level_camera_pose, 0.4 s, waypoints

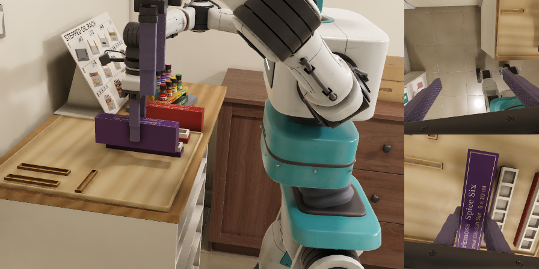R -138 541 1196, 0 100 -1, 16 1 99, 41. L -70 263 830, 0 100 0, 4 0 100, 128. Base. Camera 631, 2 41 91, 100 -6 0
R466635549500600499516501599041 L483566457500600500504500600128 B500500500

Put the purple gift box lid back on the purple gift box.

R467635557503600507518492598028
